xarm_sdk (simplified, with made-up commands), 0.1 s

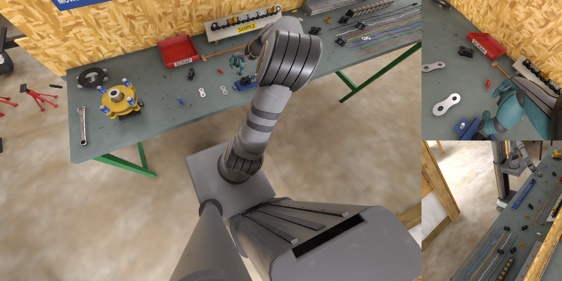R 460 -177 69, -12 16 -98, 98 15 -10, 19, tips 14 17 90, 14 62 91, 6 36 59. Base. Camera -9 137 579, 34 -14 -93, -37 -93 0
arm.set_servo_cartesian([460.3, -177.2, 69.0, -174.3, -10.2, 97.4])
arm.set_gripper_position(205)
arm.move_thumb(13.6, 16.7, 90.5)
arm.move_index(13.7, 61.7, 91.5)
arm.move_middle(5.6, 35.7, 59.1)
base.move(0.0, 0.0, 0.0)

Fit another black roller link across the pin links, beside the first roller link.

arm.set_servo_cartesian([510.6, -107.5, 69.7, -178.6, -6.8, 115.1])
arm.set_gripper_position(206)
arm.move_thumb(13.6, 16.3, 90.4)
arm.move_index(13.7, 61.9, 91.4)
arm.move_middle(5.6, 36.1, 61.8)
